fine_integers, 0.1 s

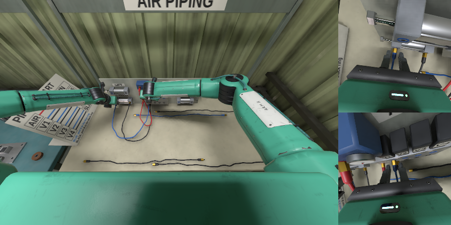R 669 139 116, 49 18 -85, 0 -98 -21, 24. L 667 390 75, 50 0 -86, 0 -100 1, 24. Base. Head 0 53. Camera 131 3 688, 60 0 -80, 0 -100 0
66882,13918,11591,-28394,801,-7456,2365,66704,39027,7544,30278,38,8184,2365,0,0,0,21,9258

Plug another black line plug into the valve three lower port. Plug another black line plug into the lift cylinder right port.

65137,13369,13257,-28426,918,-7454,2365,65318,38993,9774,30288,31,8183,2365,3,0,0,29,9260
